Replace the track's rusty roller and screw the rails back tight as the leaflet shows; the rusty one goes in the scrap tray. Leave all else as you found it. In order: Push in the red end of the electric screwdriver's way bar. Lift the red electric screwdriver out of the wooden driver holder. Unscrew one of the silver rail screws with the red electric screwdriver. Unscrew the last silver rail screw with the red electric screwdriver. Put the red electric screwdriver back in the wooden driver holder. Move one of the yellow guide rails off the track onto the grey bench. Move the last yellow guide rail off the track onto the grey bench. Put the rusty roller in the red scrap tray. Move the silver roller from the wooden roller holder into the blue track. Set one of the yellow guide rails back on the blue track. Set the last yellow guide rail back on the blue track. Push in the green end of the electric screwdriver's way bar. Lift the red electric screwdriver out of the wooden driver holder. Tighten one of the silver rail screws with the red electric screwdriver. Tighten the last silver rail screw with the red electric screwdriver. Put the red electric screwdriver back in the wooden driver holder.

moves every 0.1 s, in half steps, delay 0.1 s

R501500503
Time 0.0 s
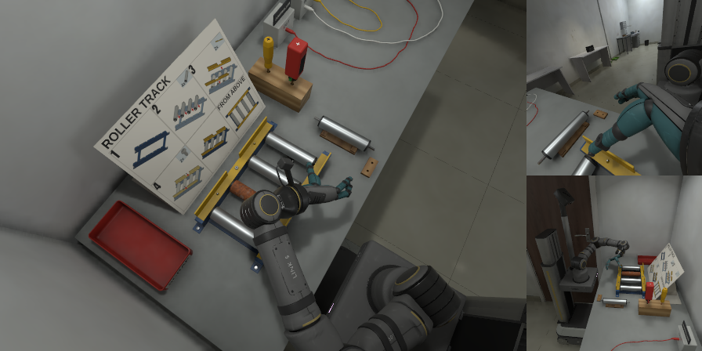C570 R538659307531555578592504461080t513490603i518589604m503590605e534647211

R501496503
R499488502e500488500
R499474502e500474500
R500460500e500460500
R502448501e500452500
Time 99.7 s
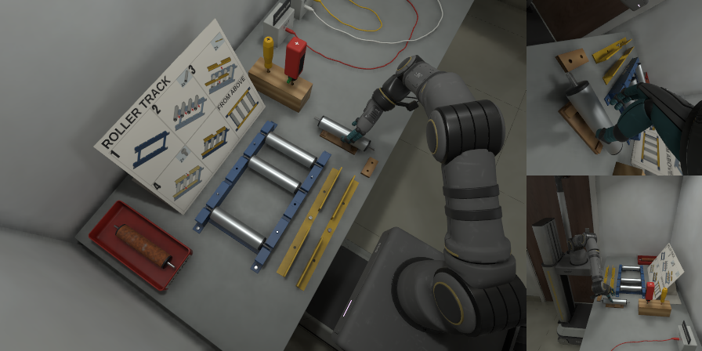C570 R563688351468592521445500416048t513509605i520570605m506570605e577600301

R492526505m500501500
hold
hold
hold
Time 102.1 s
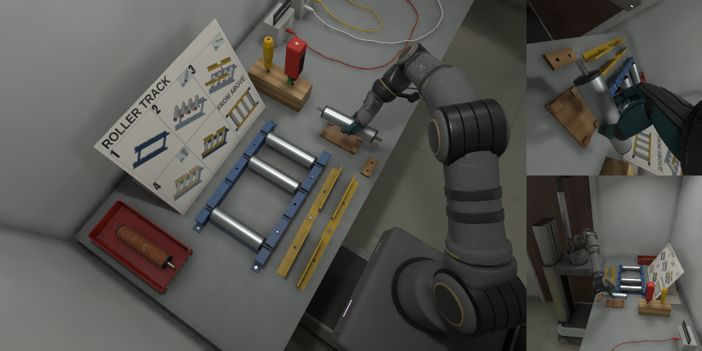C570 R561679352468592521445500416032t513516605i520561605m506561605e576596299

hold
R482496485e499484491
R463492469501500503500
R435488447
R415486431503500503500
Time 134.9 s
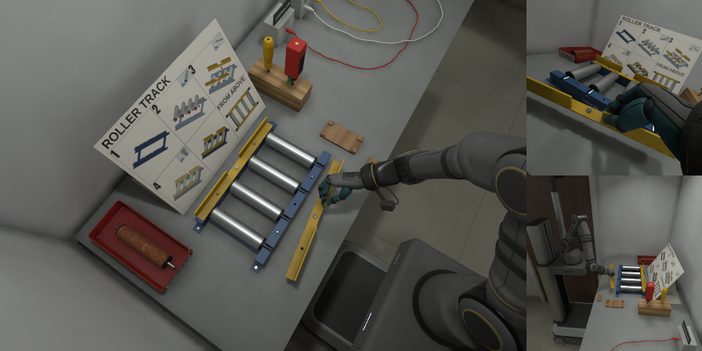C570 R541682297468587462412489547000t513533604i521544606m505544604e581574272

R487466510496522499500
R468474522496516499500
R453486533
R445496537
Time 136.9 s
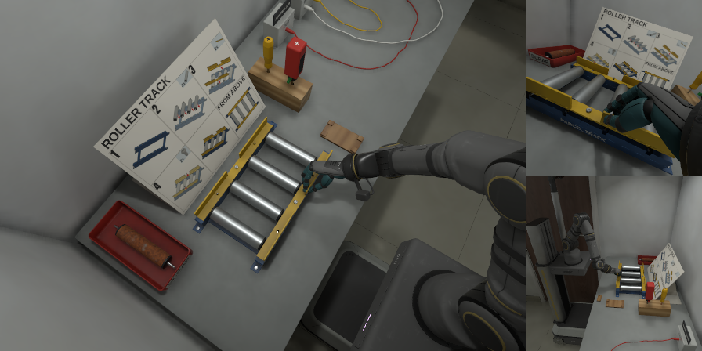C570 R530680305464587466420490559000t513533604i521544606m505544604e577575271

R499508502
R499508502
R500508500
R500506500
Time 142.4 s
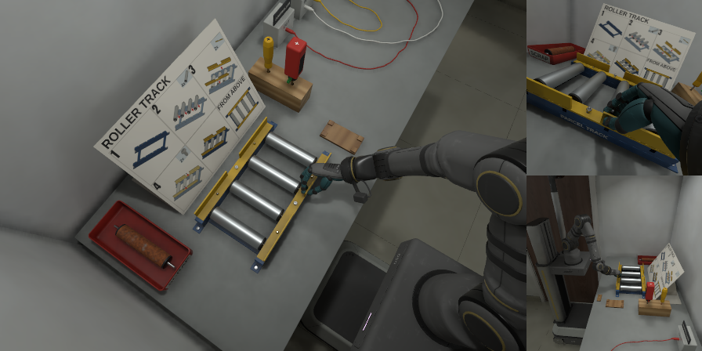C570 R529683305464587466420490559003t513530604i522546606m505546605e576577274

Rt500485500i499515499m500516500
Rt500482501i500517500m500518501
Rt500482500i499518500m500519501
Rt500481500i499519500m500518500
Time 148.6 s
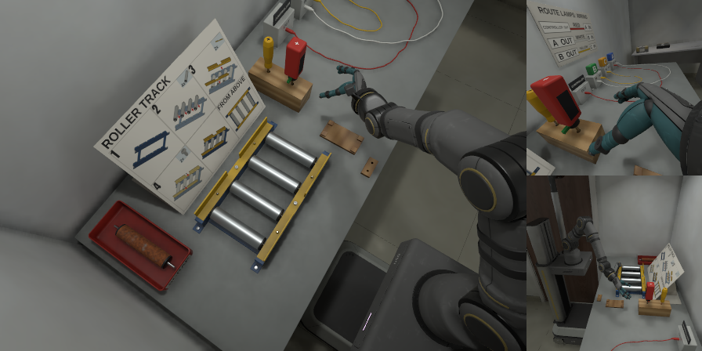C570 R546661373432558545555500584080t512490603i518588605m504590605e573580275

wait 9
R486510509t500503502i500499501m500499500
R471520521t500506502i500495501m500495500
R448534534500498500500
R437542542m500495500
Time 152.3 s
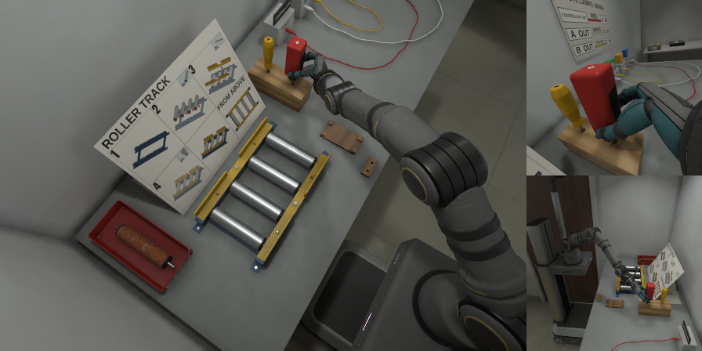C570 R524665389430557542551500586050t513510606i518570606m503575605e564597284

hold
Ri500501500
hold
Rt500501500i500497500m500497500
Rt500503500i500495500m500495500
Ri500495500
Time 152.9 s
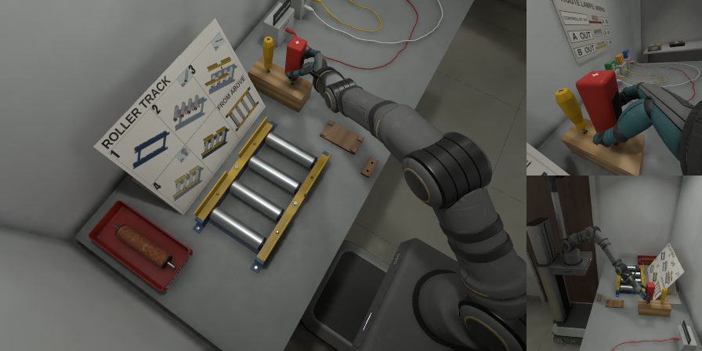C570 R523663389430558542551500586060t513503605i518576605m503576605e564596284

Rt500503500i500495500m500495500
Rt500503500
hold
Rt500503500
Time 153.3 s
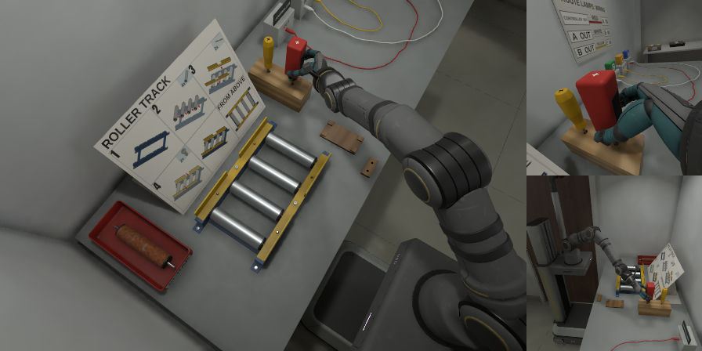C570 R523663389430558542551500586050t513506605i518569605m504570605e564596284

Rt500503500
Rt500499500
Rt500505500i500495500m500497500
Rt500501500i500499500m500499500
Rt500504500i500497500m500498500
Rt500500499i500502500m500501500
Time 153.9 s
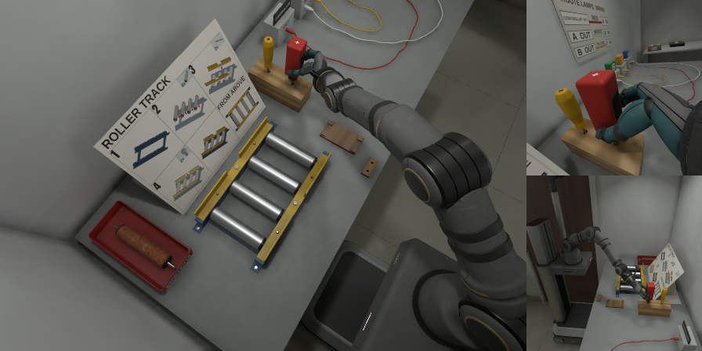C570 R524663389430558542551500586043t513511605i518566605m504567606e564596284

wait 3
Rt501510501i500490500m500493500
hold
Ri500491500
Rt501514499i500487499m500494499
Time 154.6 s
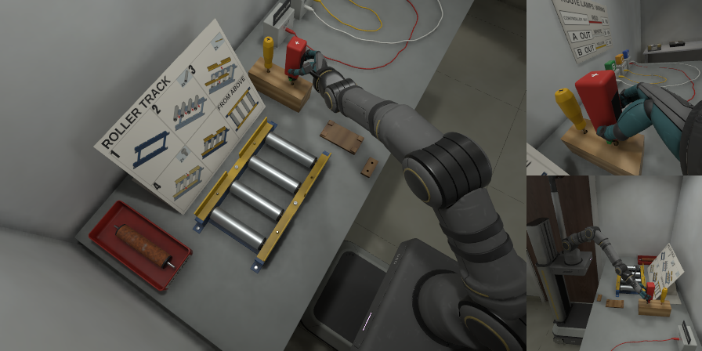C570 R524663389430558542551500586038t514513605i518564606m504565606e564596284

Rt502521496m500491498
Rt502523495m500489497
Rt502526495i499488498m500488497
Rt502528494m500487496
Rt502530493m500485495
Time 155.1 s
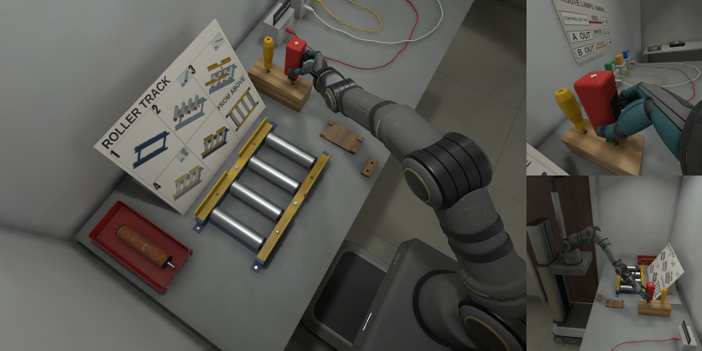C570 R524663389430557542551500586036t514514606i518563607m503563606e564596284

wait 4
R497502501
hold
hold
hold
R499480502
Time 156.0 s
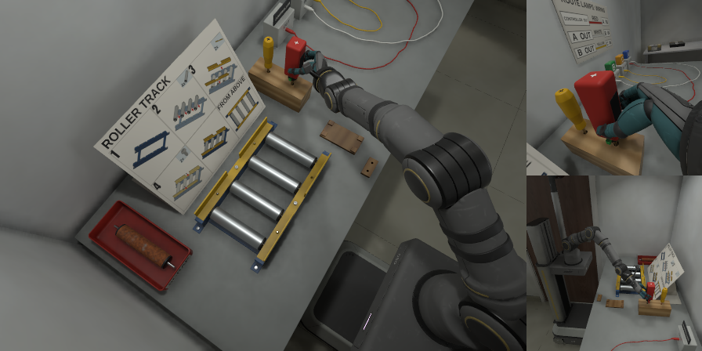C570 R524663389430557542551500586036t514514606i518563607m503563606e564596284

R499456502
R499422502
R497398497
R490400481500506500500
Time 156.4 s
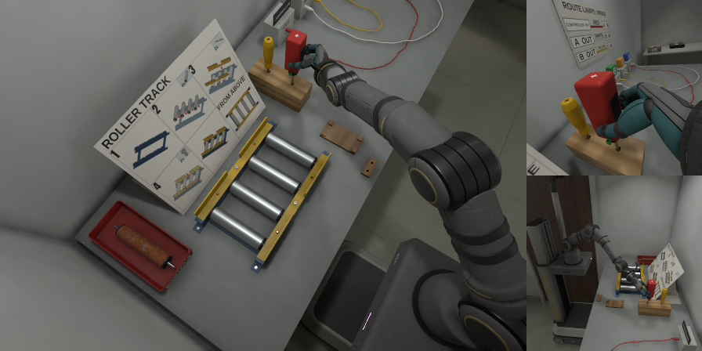C570 R523655389430558541551500586036t513514606i518563607m502563606e565593282

R477414459500510500500
R456446430500520500500t499509498m501497499
R444470406502526501500t500514496m502496499
R433484391502532501500t500516495m502494498
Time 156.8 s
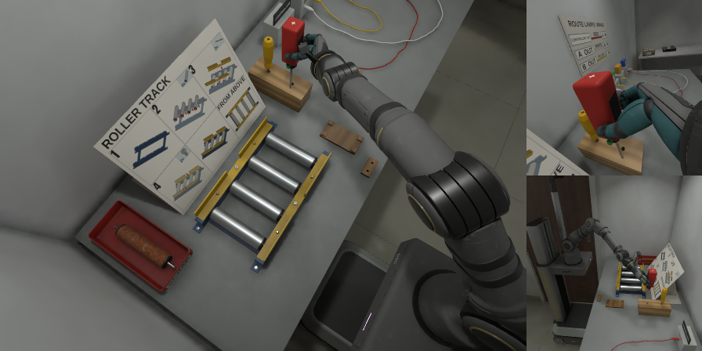C570 R519643382433558546557500582037t512513606i518562607m503563606e559586271

R429482385504534501500t502520495m502492497e379584335
R426480381506534500500t504526493m501490496
R425482379506534500500t505529492m500489495
R425486379506534500500
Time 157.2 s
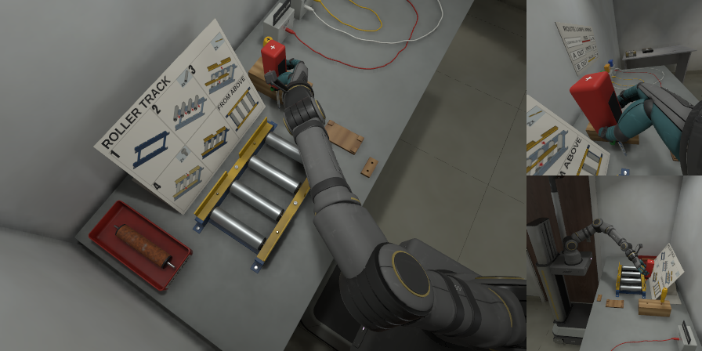C570 R508641363443558559572500570036t511514604i518562607m505563605e538597245

R425490379504534501500
R426492379504534500500
R428492382503534499500
R432494388503532499500
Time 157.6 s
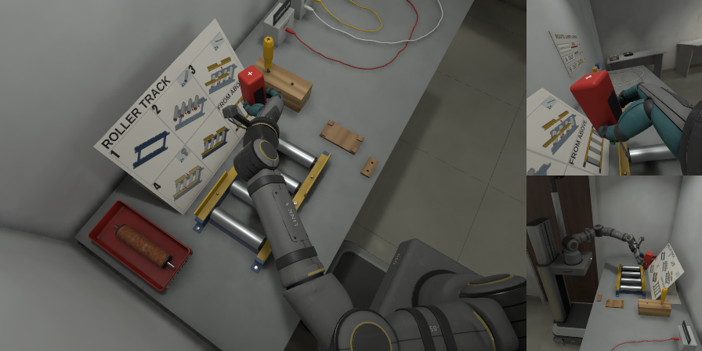C570 R495640343456556570584499554036t512515604i518563607m505564605e532614227

R439496397503530499500
R449504416502526501500
R461514434502520501500
R475524460
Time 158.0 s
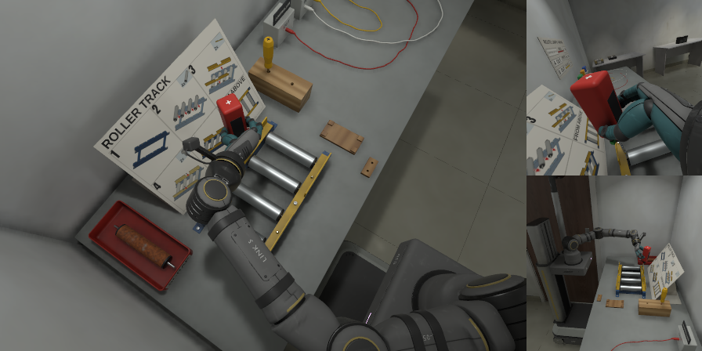C570 R484640324469555577592498538036t512515604i518563607m505564605e532622223

R488530480500506500500
R498526495
R502520501
R502510501
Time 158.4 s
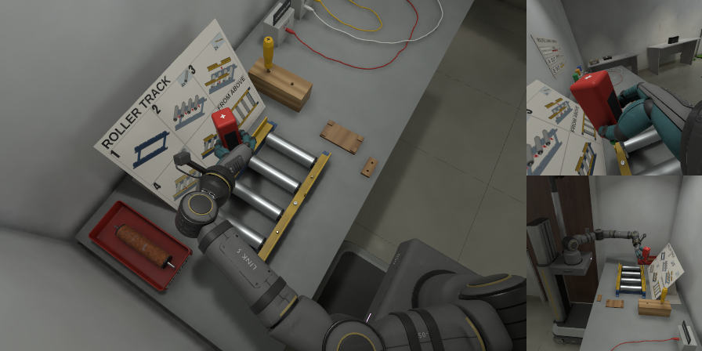C570 R482644322471555578593498536036t512515604i518563607m505564605e531624224

hold
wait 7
R504496501
hold
hold
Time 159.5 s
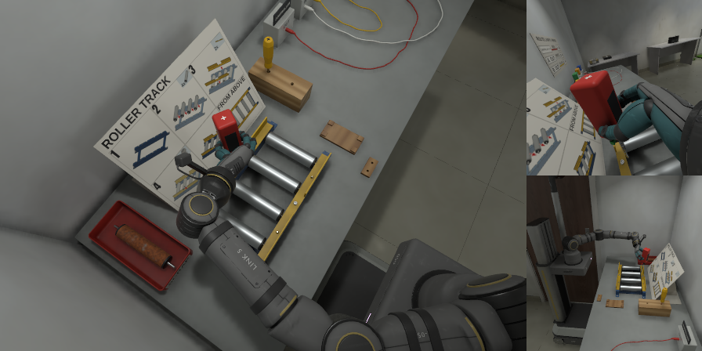C570 R482645322471555578593498536036t512515604i518563607m505564605e531625224

hold
R502502501507500505500
R504506501512500507500
R504508501515500510500
R504506501515500510500
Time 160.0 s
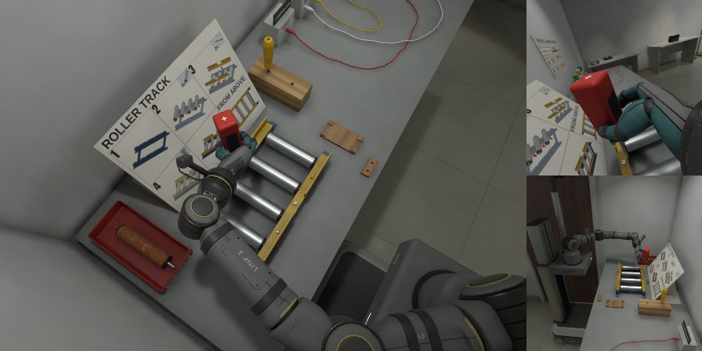C570 R483646322470552580593499536036t512515604i518563607m505564605e532626223

hold
R502500501
hold
hold
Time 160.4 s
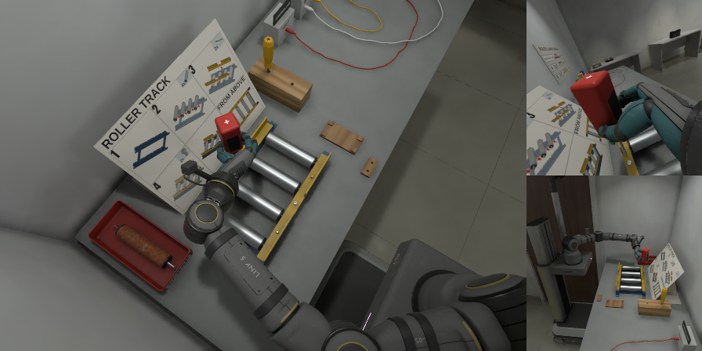C570 R483647322468546583593500536036t512515604i518563607m505564605e532629221

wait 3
R500510500
R498522499
R498530499
R500526500
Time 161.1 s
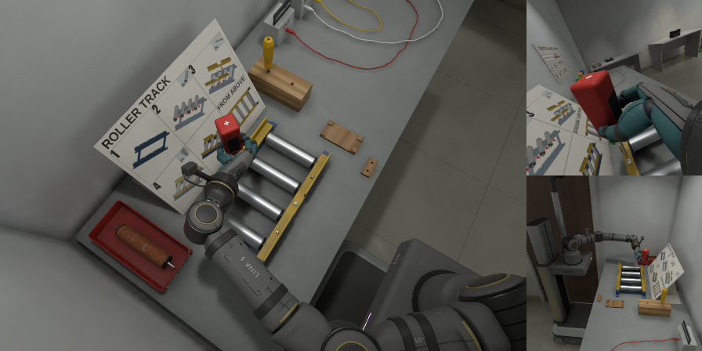C570 R482648322468545583593500536036t512515604i518563607m505564605e532630221

R502522501
R502520501
R502516501
hold
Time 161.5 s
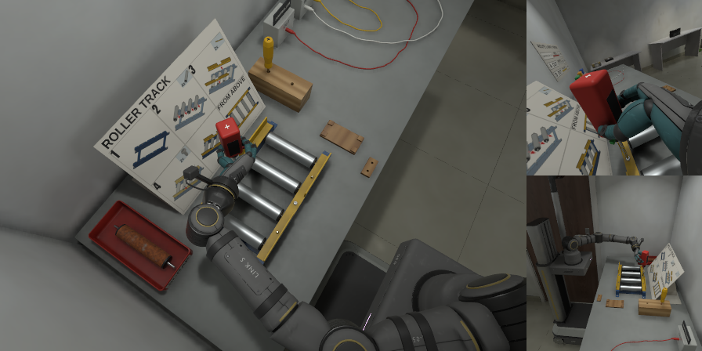C570 R482652322468545583593500536036t514515604i518563607m505564604e532632221

hold
R499512504
hold
R499512504
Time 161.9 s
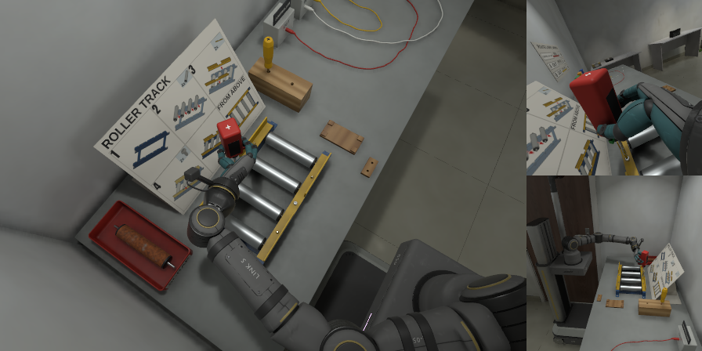C570 R483652322468545584593500536036t515515604i519564607m505564604e532632221

hold
hold
R499512504
hold
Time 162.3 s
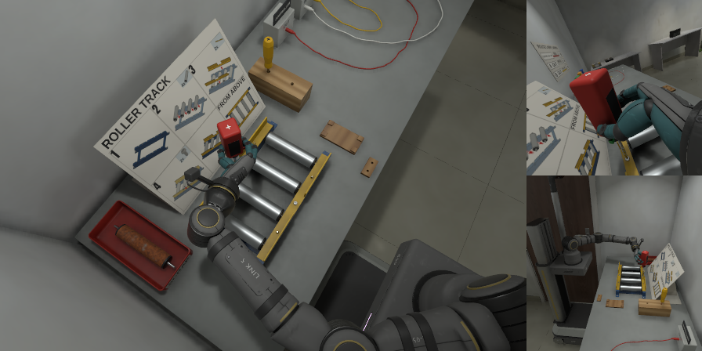C570 R483652322468545584593500536036t515515604i519564607m505564604e532633221

R499514504
hold
hold
hold
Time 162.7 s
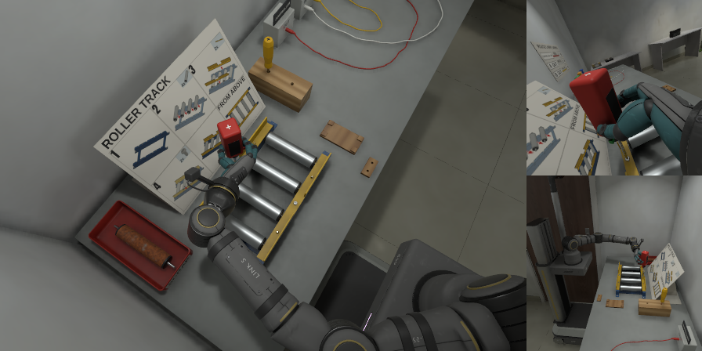C570 R483653322468545584593500536036t515515604i519564607m505564604e532633221

hold
R497514501
hold
hold
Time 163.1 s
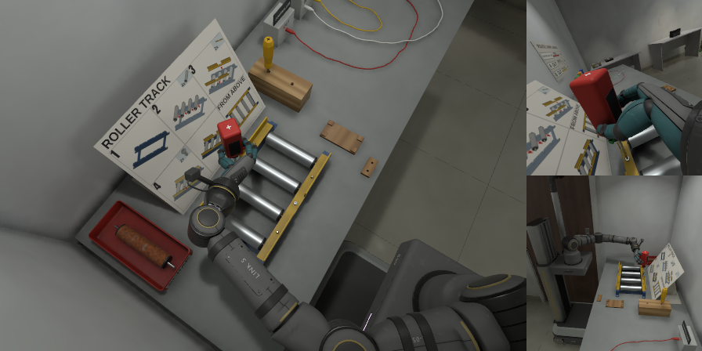C570 R483653322468545584593500536036t515515604i519564607m505564604e532633221

Rm497494501
R499514504m496491502
Rm496492502
Rt500524493i498484497m497488500
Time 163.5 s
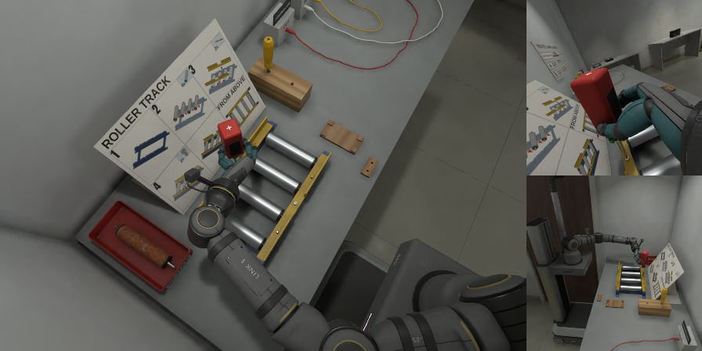C570 R483653322468545584593500536036t515517604i519566607m503566607e532633221

hold
hold
R497514503
hold
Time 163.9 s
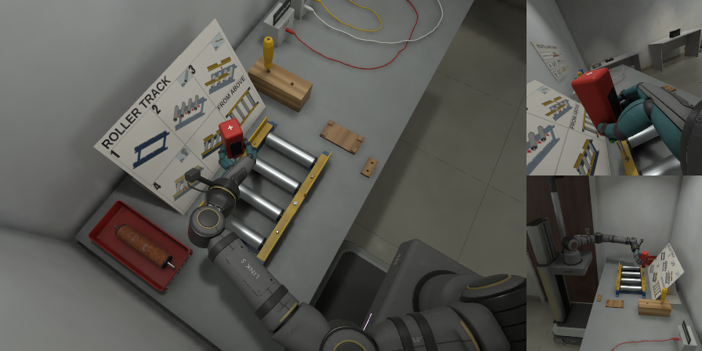C570 R483653322468545584593499536036t515517604i519566607m500566608e532633221

hold
hold
R499512504
hold
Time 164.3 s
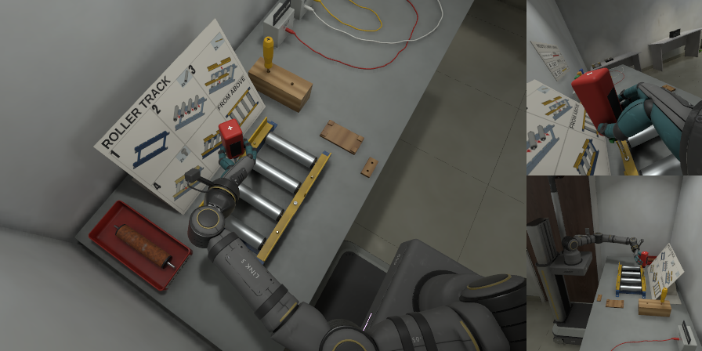C570 R483654322468545584593499536036t515517604i518566607m500566609e532633221

hold
hold
R500514506497504501500
hold
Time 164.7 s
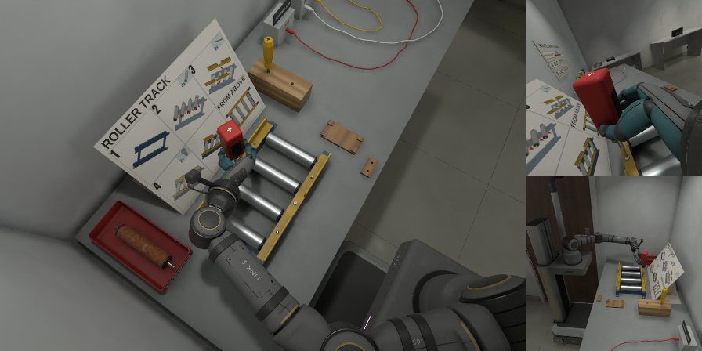C570 R482653321466545583593500538036t512517604i519566607m500567609e532633220

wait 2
R500508504
R500504504
R500500504
R500496504
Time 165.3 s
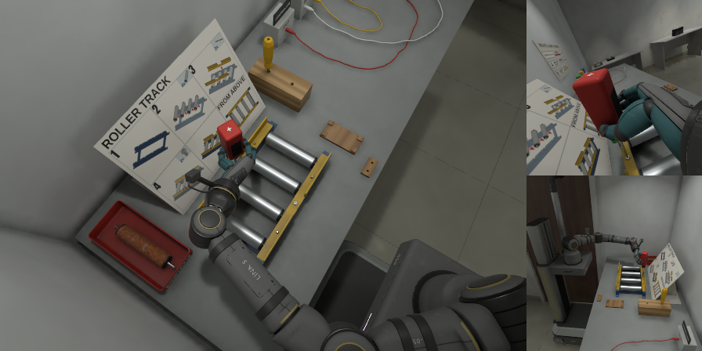C570 R482653322466545583593500538036t511517603i518566607m500567609e532633220

R500494504
R503492503
R503488503
R503486503
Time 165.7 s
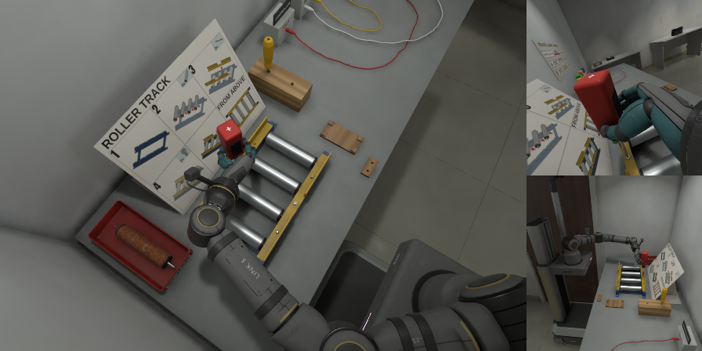C570 R482653322467545583593501537036t509518603i517566607m499567609e532632220

R504482501
R504478501
R504474501
R504474500
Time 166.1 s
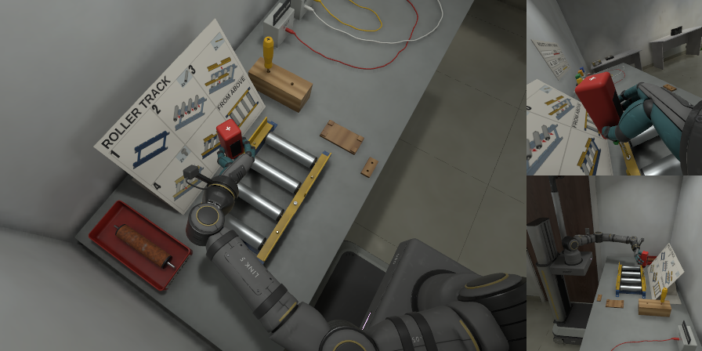C570 R482652322467546582593501537036t506517603i516566607m498567609e532631221

R505476498
hold
hold
R501500503
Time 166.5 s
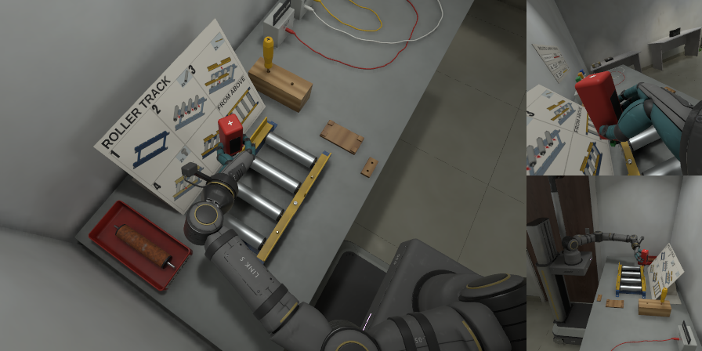C570 R482648322468545583593501536036t511516604i517565607m498565609e532630221

hold
hold
hold
R501494498502500494500
R499490497502500490500
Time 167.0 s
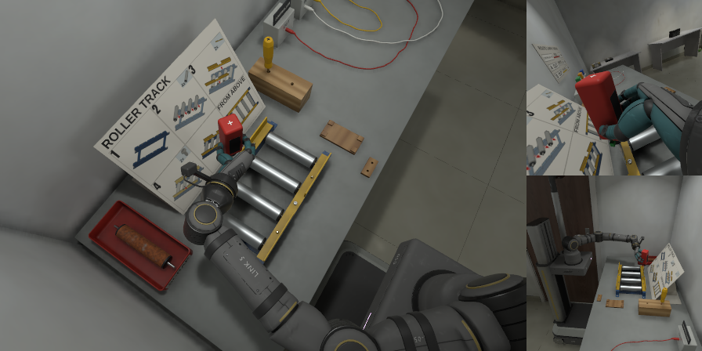C570 R482648322468545583593500536036t512516604i517565607m498565609e532630221

R499488497503500486500
R499488497503500486500
hold
R500494500
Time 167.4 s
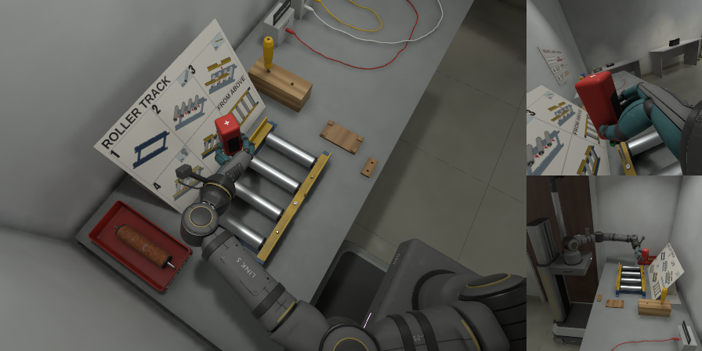C570 R482647321472546584593492535036t512516604i517565607m498565609e532630222

hold
hold
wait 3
R501510503
R501522503
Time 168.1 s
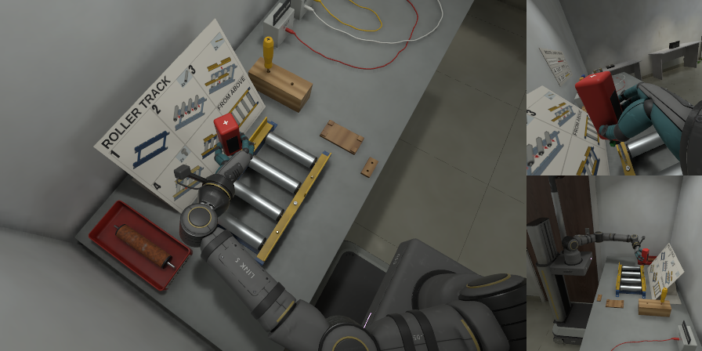C570 R482646321472546584593491535036t512516604i517565607m498565609e532630222

R501528503
R501524503
R501520503
R502518501
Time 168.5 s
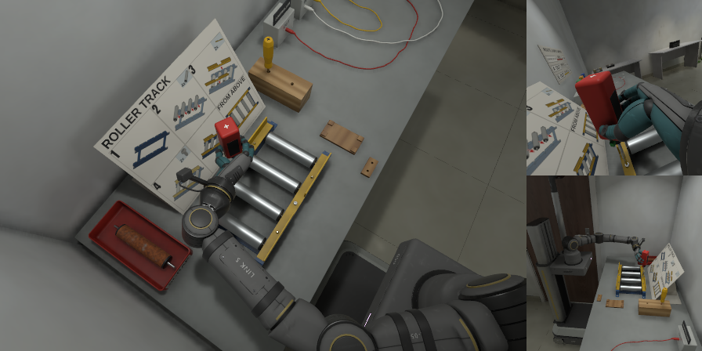C570 R482651322472546584593491536036t512516604i517565607m498565609e532632223

R502512501
R502510501
hold
hold
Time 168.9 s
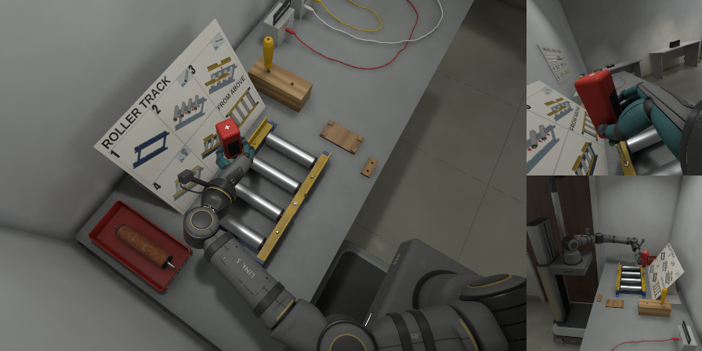C570 R482652322472546584593491536036t514516604i518565607m499565609e532633223

hold
hold
R499508502
R499510502
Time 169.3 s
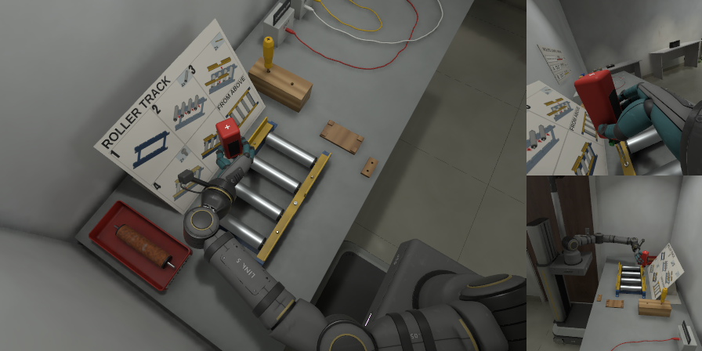C570 R482652322472546585593491536036t514516604i518565607m499564609e532633223

hold
hold
hold
hold
